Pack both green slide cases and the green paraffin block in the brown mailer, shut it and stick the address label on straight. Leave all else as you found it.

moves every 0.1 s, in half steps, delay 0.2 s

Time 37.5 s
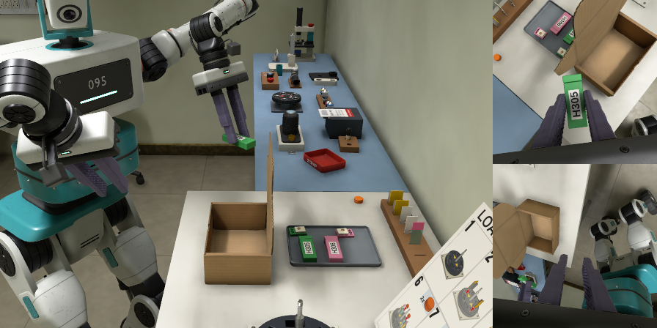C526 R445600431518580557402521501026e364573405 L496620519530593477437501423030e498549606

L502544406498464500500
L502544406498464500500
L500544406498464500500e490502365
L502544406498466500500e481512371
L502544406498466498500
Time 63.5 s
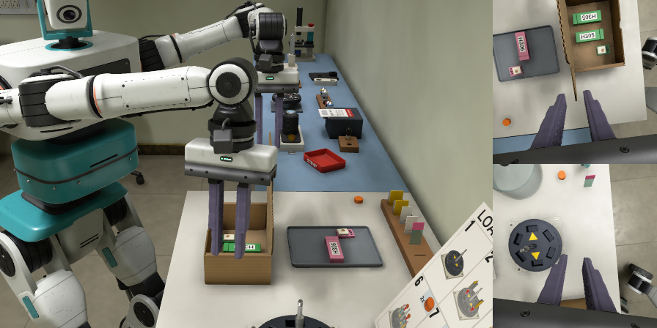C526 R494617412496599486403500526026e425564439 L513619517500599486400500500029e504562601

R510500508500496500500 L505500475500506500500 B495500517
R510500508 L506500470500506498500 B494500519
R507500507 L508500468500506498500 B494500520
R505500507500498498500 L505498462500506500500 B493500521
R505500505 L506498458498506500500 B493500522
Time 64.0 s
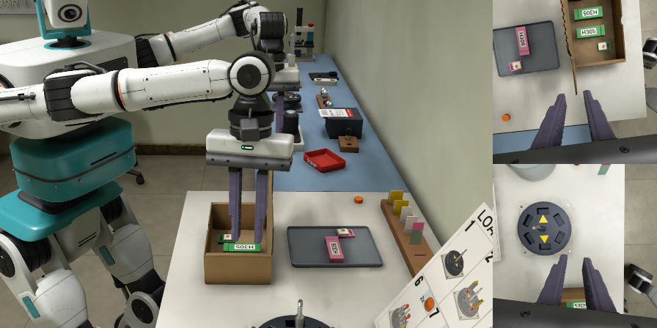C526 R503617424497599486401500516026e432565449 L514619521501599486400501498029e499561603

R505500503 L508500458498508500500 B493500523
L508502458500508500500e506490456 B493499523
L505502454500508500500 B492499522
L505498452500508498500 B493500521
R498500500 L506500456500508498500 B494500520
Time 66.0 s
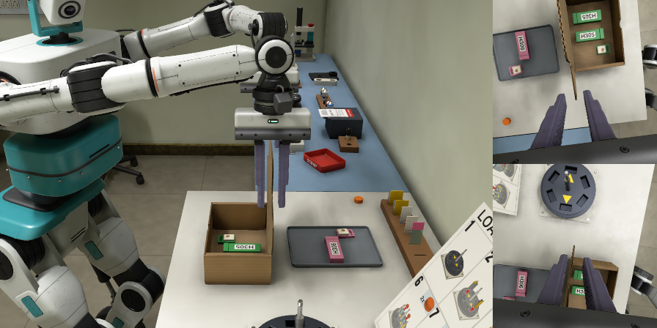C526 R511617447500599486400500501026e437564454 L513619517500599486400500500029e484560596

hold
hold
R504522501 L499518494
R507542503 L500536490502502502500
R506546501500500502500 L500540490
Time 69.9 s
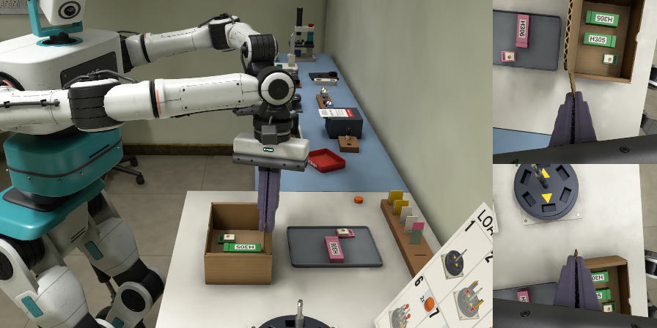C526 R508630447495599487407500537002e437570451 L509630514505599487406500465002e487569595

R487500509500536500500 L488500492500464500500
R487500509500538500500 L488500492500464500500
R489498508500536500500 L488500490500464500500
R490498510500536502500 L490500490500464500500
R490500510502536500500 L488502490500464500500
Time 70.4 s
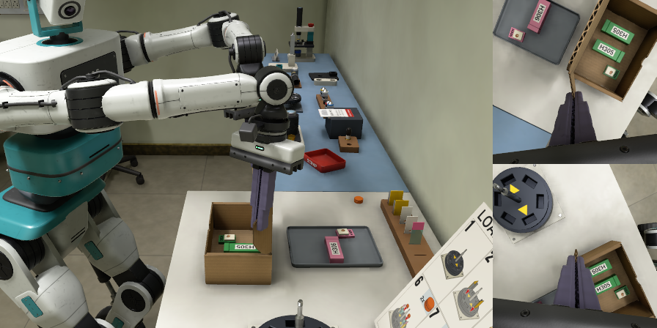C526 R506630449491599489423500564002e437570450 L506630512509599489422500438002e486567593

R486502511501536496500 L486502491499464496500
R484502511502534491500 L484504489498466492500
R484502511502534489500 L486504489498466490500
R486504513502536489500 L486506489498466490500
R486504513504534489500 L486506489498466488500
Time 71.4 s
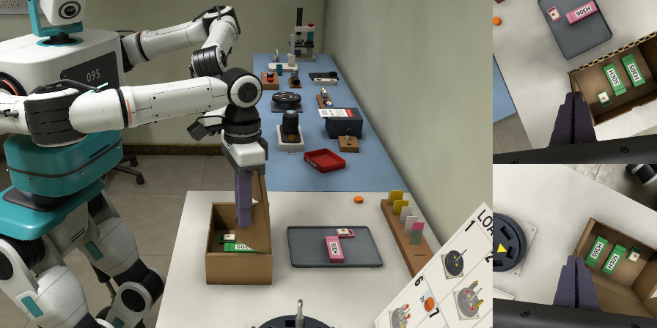C526 R498633455506600496478505597002e424569431 L499632506532595497476504403002e484561583

R490510512509530484500 L487512488493470483500e489488463
R488512511509528482500 L487514488492472481500
R485516507507520474500 L484518493493480475500
R482520503504512469500 L483522495496488468500
R482524502504506467500e437514457 L483526497497494466500
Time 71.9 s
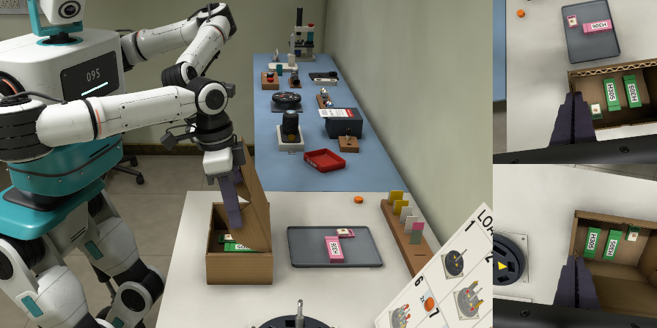C526 R495636458525597500504499600002e413571420 L495636503551586500502499400002e481559574

R484526501502504467500 L484526499497496466500
R486526501502502467500 L486528501499498465500
R488528500502502467500 L488530500499498465500
R490528500500500467500 L490530500499498465500
R492524500500500471500 L492526502500500469500
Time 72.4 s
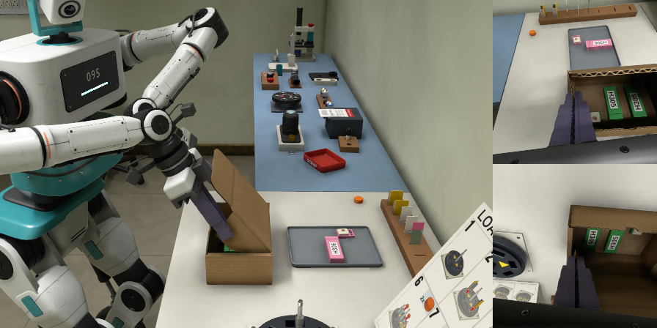C526 R491643459556583500507495600002e396578410 L491643503576565500504495400002e475562558

R494512501499500486500 L496514501500500482500
hold
hold
R500500500500500502500
R500502500
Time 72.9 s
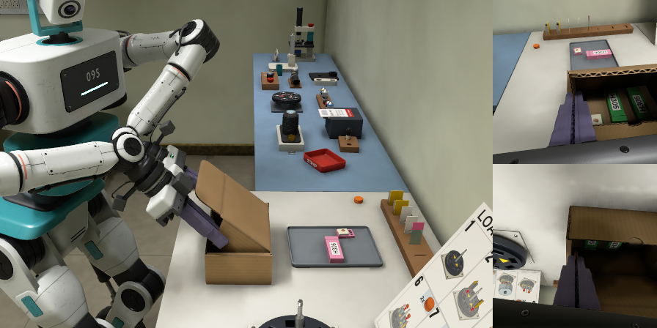C526 R489646459567574500506495600002e390583408 L490646503585553500503495400002e471566550

hold
R500500500500500502518
hold
hold
hold
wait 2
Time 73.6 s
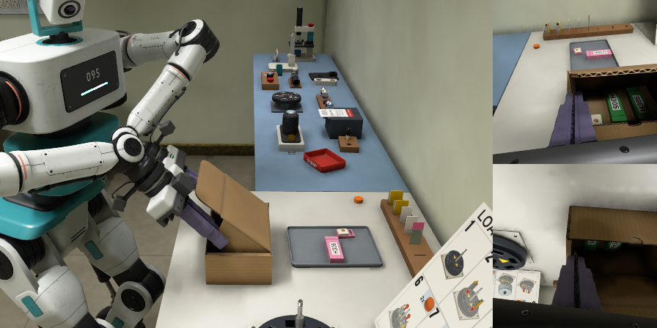C526 R489646459567574500506495600020e390583408 L490646503585553500503495400002e471566550

hold
hold
R476474501
R451446501498496500500
R446442505492484502500
R451454510486470503500
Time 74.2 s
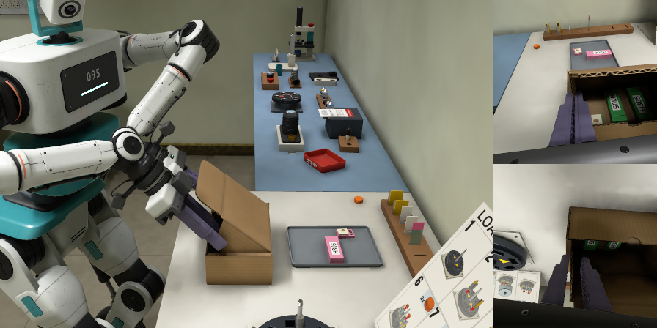C526 R484640459567574500505495600020e385581407 L490646503585553500503495400002e471566550

R460462512480460504500e456476494
R464468513478456504500e463476497
R468472512478456504500
R468474514478454504500
R473476516478454502500
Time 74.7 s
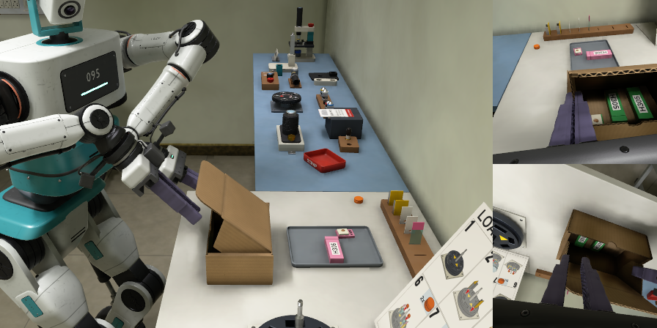C526 R474630462563577509474510596020e374576406 L490646503585553500503495400002e471566550

R477476517478456502500
R485478517478456504500
R492478520478454504500
R498480523478454504500
R505480524476454503500
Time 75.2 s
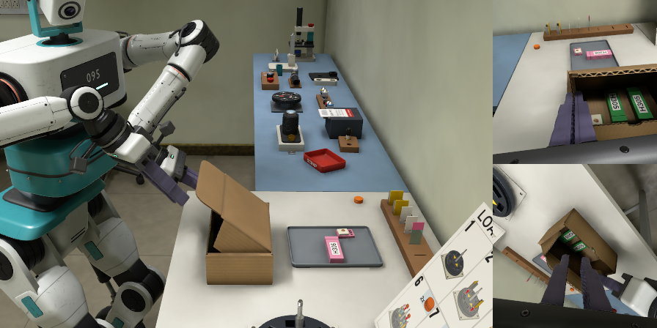C526 R468624466555581519436526572020e373573406 L490646503585553500503495400002e471566550

R513482524476456503500e547470511
R520482527478456504500
R522484528478454504500
R522488528478456502500
R523494526480460502500
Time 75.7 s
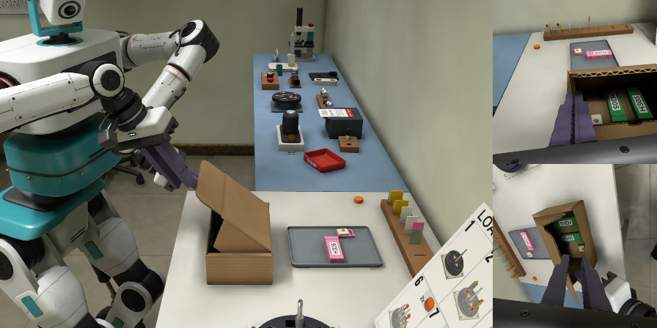C526 R471618474541588522410535527020e387566410 L490646503585553500503495400002e471566550

R525504524484466503500
R522520516492480502500
R514534507498494498500
R502538500
R492536500
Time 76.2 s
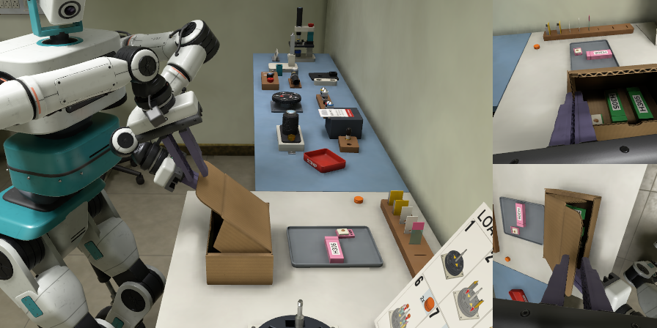C526 R477621479535591521406535500020e398565414 L490646503585553500503495400002e471566550

R488536500e493508495
R488538500
R492528500
hold
hold
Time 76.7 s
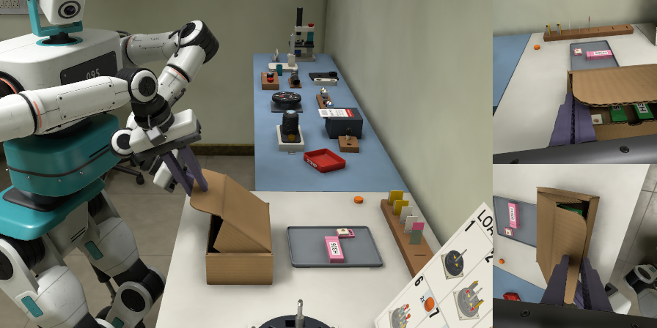C526 R475629479536591521407537500021e396567412 L490646503585552500503495400002e471566550

hold
L500500500498500502518
hold
hold
R498508498
hold
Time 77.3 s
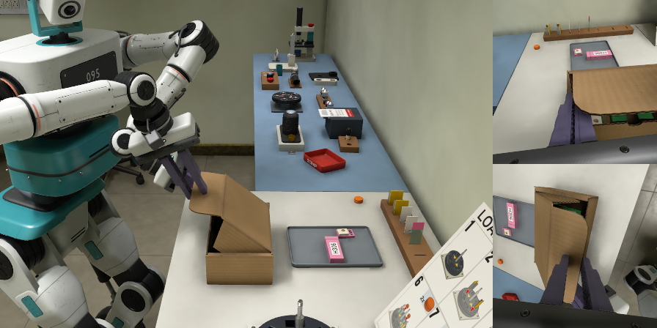C526 R475629479536591521407537500021e396567412 L490646503585552500503495400002e471566550

L500500498500500502500
hold
hold
hold
R500502500500500502500 L468486502
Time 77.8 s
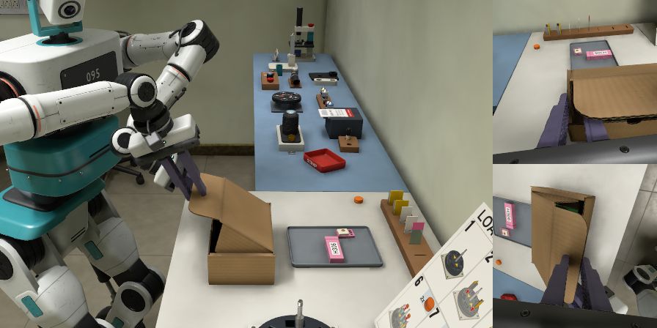C526 R474630479535591521407536500020e397568412 L490646503585553500503495400020e471566550

L438474508
R500502500499500504500 L450478536505502505500e497476507
L483484567508502511500
L527476564502504518500
R502502500500500502500 L561468541492506524500
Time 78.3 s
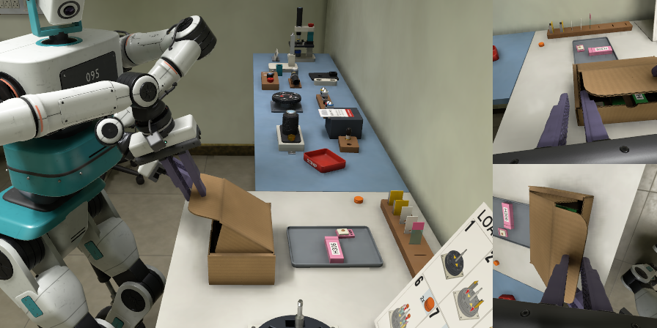C526 R474630479533592520406534500020e398567413 L481641511583556500502498400020e471561553

R502502500501500504500 L579468517489506529500
R502502500501500504500 L581472498488506531500
R500502500501500504500 L577484479488508531500
L574498461490510531500e515514564
R500502500500500502500 L569510448490510533500
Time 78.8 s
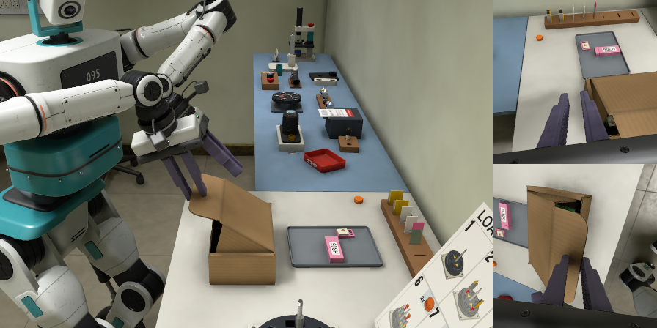C526 R474630479531593521405531500020e399567413 L500634514565576489497488401020e482555586

R500502500501500504500 L565514436490510533500
L559522429492510530500
R500502500499500504500 L550528423493508528500
L534536414493508526500
R502502500500500502500 L521542410494508522500
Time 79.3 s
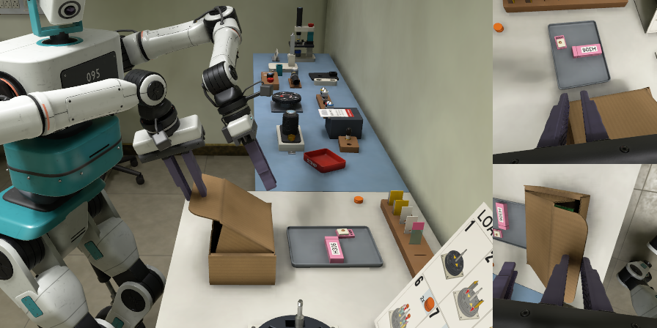C526 R474630479528594521404529500021e400567414 L518638496538590479494479402020e485566585

R502502500500500502500 L511548420496506513500
R500502500501500504500 L504552436498504509500
R500502500 L498552458
R500504500501500504500 L495546476
L490528492
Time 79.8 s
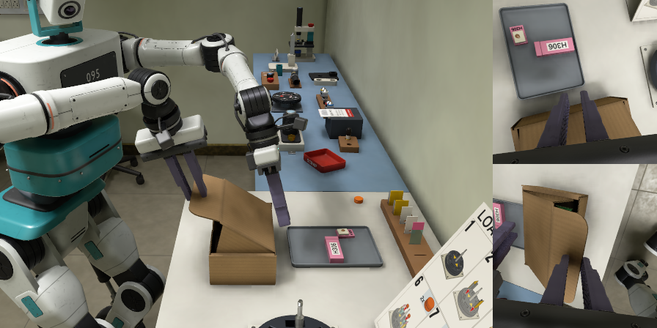C526 R474630479526594521404526500021e401567415 L521651478525594474493475403020e483578567

R502502500500500502500 L487512496
L490502500
hold
hold
R506514499500500488500
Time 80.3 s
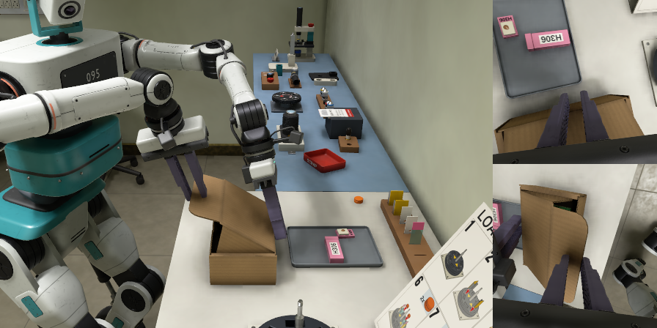C526 R474630479524595521403525500021e401567415 L519654477525593474493475403020e482580566

R510524498499500476500
R514528497500502471500 L495502497500500502500
R516526499500502471500
R516524499500500469500
R518520498500500469500
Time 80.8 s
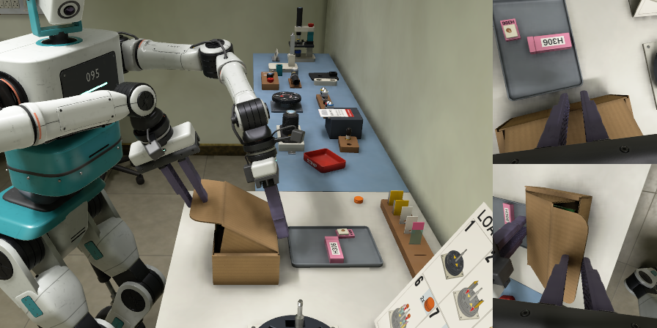C526 R475635479544587520411545500022e395571411 L521654477527593474493475403020e482580566

R518520498502500469500
R522520498502500469500
R524520497500500471500e480530490
R524520497501502473500e489530496
R518516498501502484507
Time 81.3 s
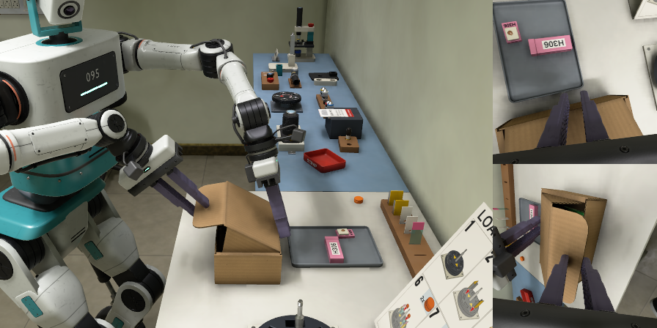C526 R477639479565573520425566499023e386579407 L522653477527593474493475403020e482580566

R510510498501500496500
hold
hold
R508502498
hold
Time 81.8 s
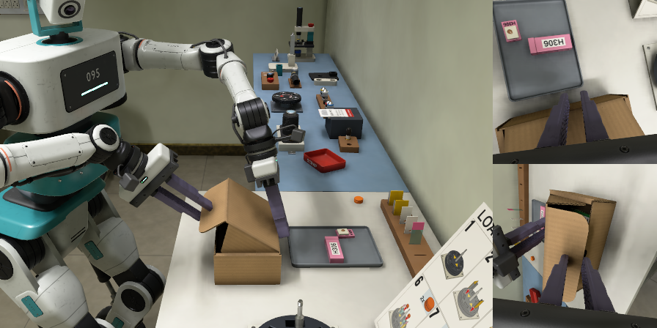C526 R478640479570568520431572499023e385582407 L521653477527593474494475403020e482580566

hold
R520508498502500489500
R530514498502498479500
R530514498
R524510497500500502500
R518506498499500516500
R510504498499500527500
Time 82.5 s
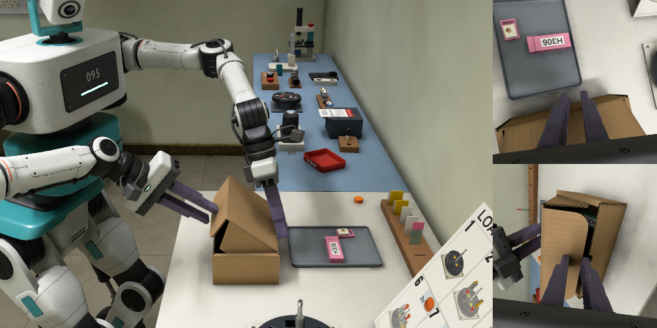C526 R483642479576562522437578500020e386585407 L520654477526593474493475403020e482580566

R502506500500500529500
R498510498500500531500
R494516499500500531500e536466517
R492518500500502531500
R489522498500502531500 L492506500
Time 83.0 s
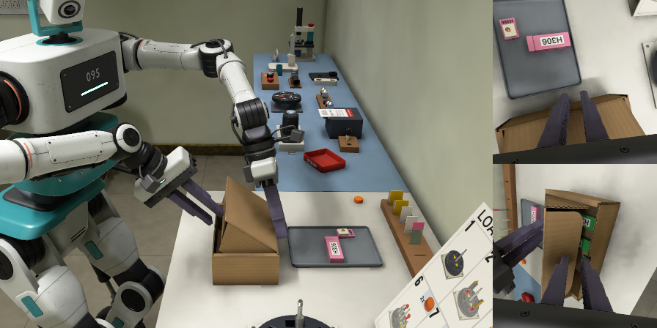C526 R484644479558578522420560499020e395576410 L520654477526593474493475403020e482580566

R489522498500500529500
R494514499500500518500
R500506500
hold
R502502500
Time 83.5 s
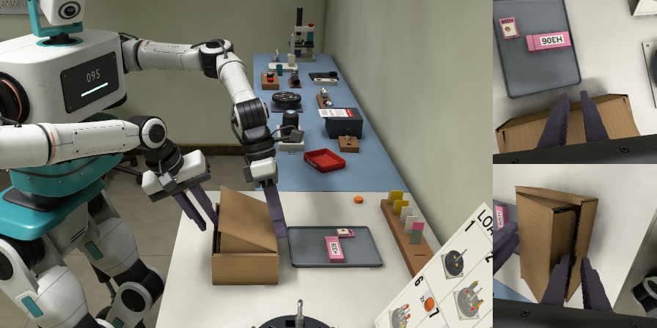C526 R481648479540589521409541500020e401574413 L520654477526593474493475403020e482580566

R500502500 L494506499500500502524
R485498499
R473490499498500502500 L494500499
R477470496493502514500 L496472509
R487450496487502525500 L506438521
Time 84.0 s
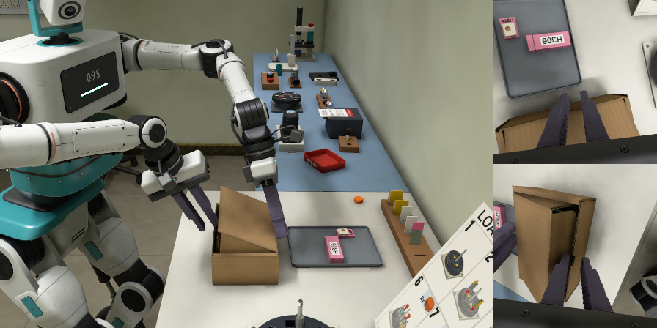C526 R478648478539590521408540500020e399573412 L519654477525593474494475403020e482580566

R502444498482502532500 L523426544505504497500
R512452500482502532500 L537434562513512491500
R535472501487502525500 L549442574516516489500
R555490501489502518500e569484560 L555448581518520488500
R564502502491502516500e568492564 L556452587520520488500
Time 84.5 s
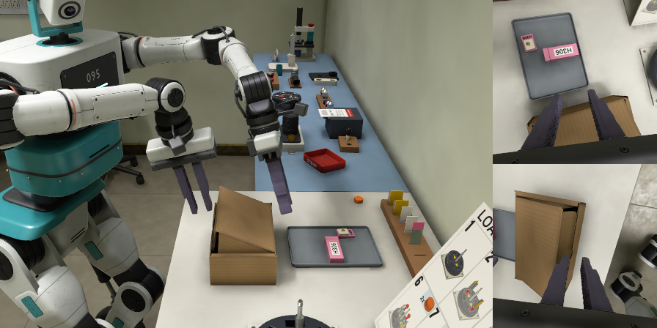C526 R480636478515599507401515498020e413563424 L527636490529593479485483403044e484570576

R560506502491502514500 L555456591520520488500
R539520500494502509500 L549462594520520488500e499468557
R515534501496502503500 L544468597518520488500e498472564
R498544498 L538474601518518488500
R490548500 L533484606518518488500
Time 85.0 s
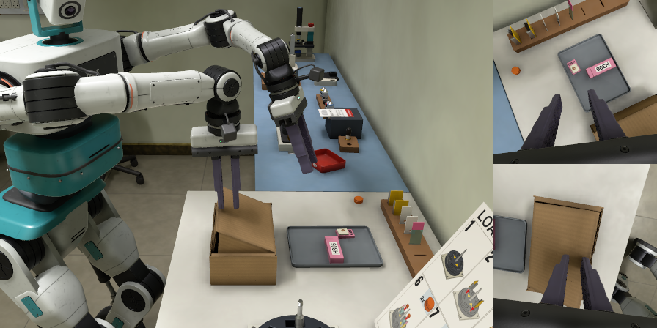C526 R492638478503600501400503499020e427564437 L540626513536593489467501406044e485562591

R491546498500500500500 L528494611516516489500
R496538499 L522500610516516489500
R498532498 L518502611516516491500
R498526500 L517502609515516491500
R498516498 L518504611515514491500
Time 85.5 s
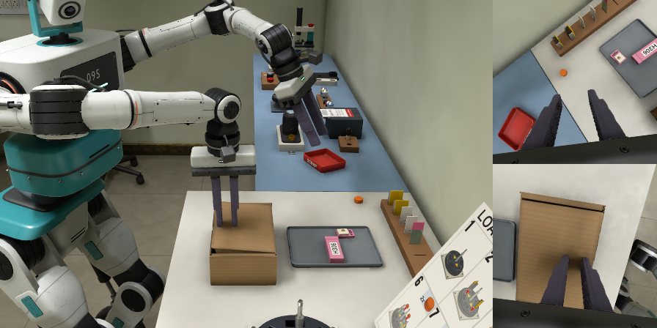C526 R490649478503600500400503499020e427569435 L547623542545589496453520414044e482561615

R500502498 L518504611515514491500e469508580
R502476491502500500500 L517504609516516491500e465510578
R511446482506500501500 L516506611516518489500e462518575
R525434460512500500500 L516508611518518488500e457522574
R535440442516500501500 L515510609518518488500
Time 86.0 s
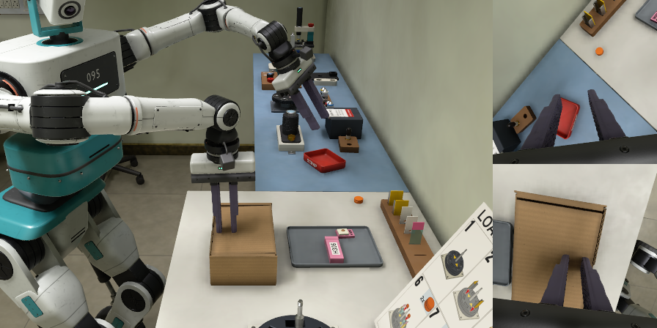C526 R490648477503600501400504499020e426568434 L552624573553585501443536426044e473565637

R539446431518500500500 L515512607518518488500
R538450433518500500500 L513514609520520488500
R522468459512500500500 L512516610520522486500
R508490488 L511516608522522486500
L511518608522522486500
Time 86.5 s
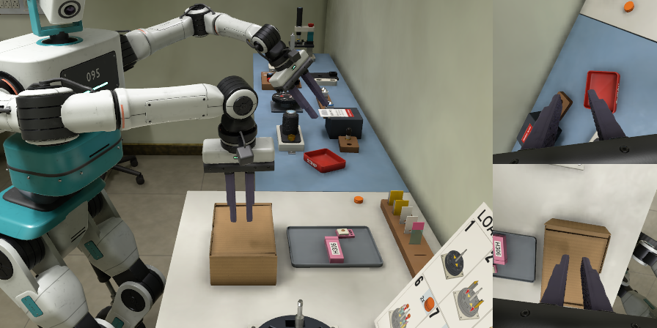C526 R500632461503598518400503499020e424568432 L556627606564576504436557448044e459575656

L513518608522522486500
L513516608522522486500
L511516608522524486500
L511516608522524486500
L511518606522522486500e450528516
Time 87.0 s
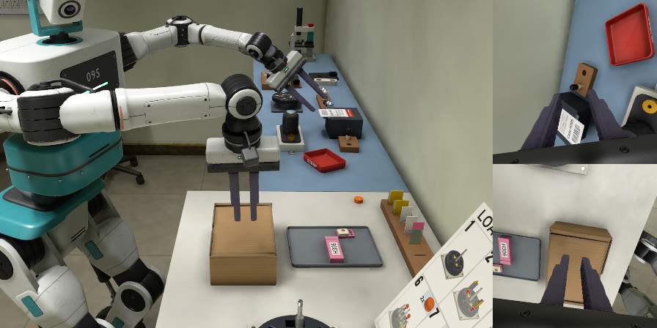C526 R500632461503598518400503499020e424568432 L559632633574567503436572473044e441585667

L513518606522522486500e460526512
L511516598520522486500e471518508
L506508562513514491500
hold
hold
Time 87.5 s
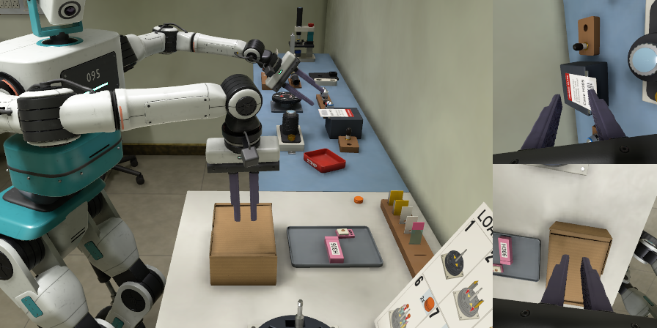C526 R500632461503598517400504499020e424568432 L562636662583556498444583500044e432590670

L500500498
hold
hold
L506522499
L509544496
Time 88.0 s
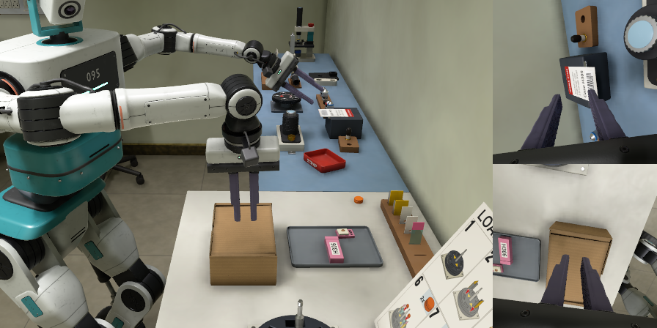C526 R500632461503598517400503499020e424568432 L562636662583556498444583501044e432590670

L512552498
L509546496
L505528497
L502510500
L509500502
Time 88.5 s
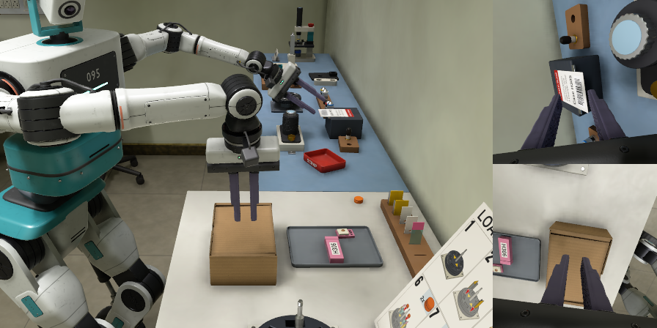C526 R500632461503598517400503499020e424568432 L565647661583556498444583501044e437588668

L518500500
L524502497
L522504500500498498500
hold
L504500501502500500500
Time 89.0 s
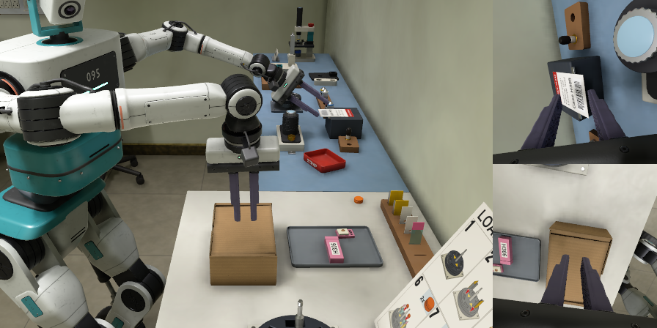C526 R500632461503598517400503499020e424568432 L569648661583556499444583501044e442586666

hold
hold
L500500500500500500460
L500498500500500500460
L500498500500500500460
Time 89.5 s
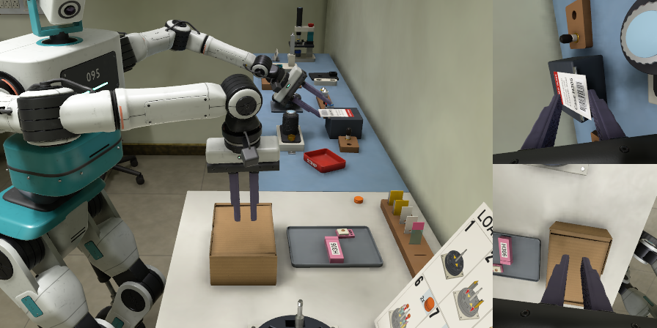C526 R500632461503598517400503499020e424568432 L570648661583556499444583501044e443586666

L500500500
hold
L508496498500500498478
L502504500500500500500
hold
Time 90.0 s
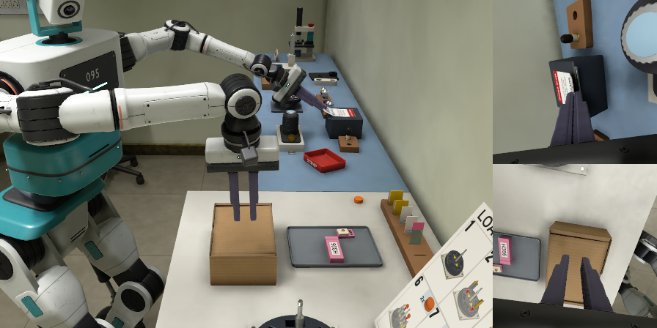C526 R500632461503598517400503499020e424568432 L570647661583556499444583501000e443586666

hold
hold
R500500500500500500516 L490484500
L482460500
L473436499
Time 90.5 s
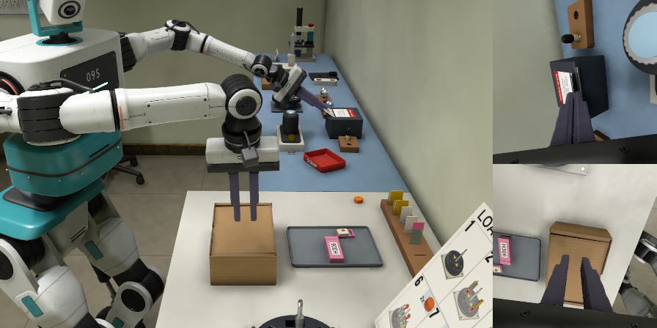C526 R500632461503598517400503499020e424568432 L570646661583556499444583501000e442586667

L470430494500502500500
L465442466498510500500
L459456435498520498500
L456476411498528498500
L455492397498532498500
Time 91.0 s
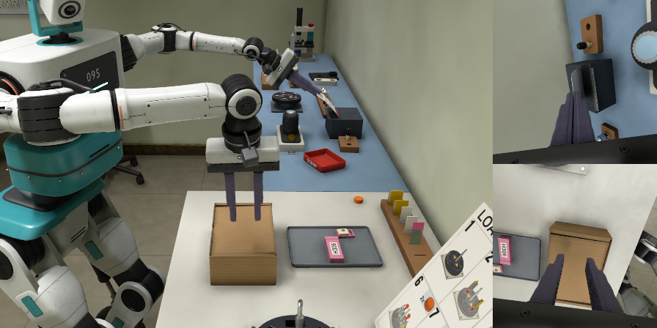C526 R500632461503598518400503499036e424568432 L559630651583555490445584506000e430590670

L456498390498532498500
L456498389498532498500
L454498389498534498500
L454498391498534498500
L454498391495532497500e498502500
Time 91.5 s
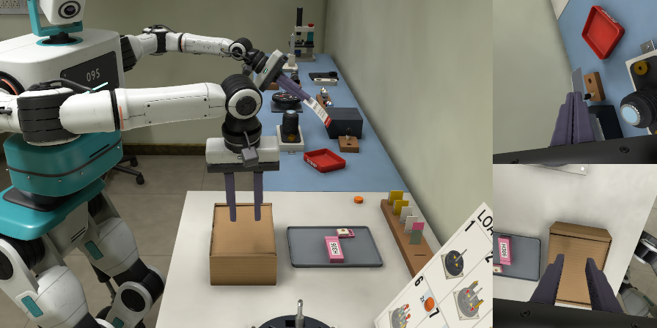C526 R500632461503598517400503499036e424568432 L548629624578554467450584519000e424591672

L454498389495532497500e504504499
L452498391498534498500e512502498
L454496391498534498500e522496496
L454498391498532498500e527492495
L454498391498532498500
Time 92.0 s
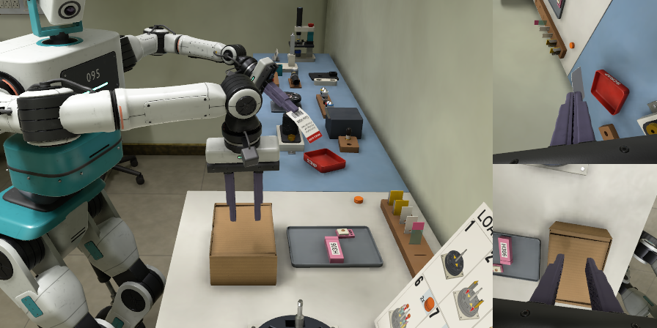C526 R500632461503598517400503499036e424568432 L533628591564550442461586532000e427591671

L454498391498534498500
L454496393498532498500
L452498393498532498500
L452496393498532498500
L454498393498532498500
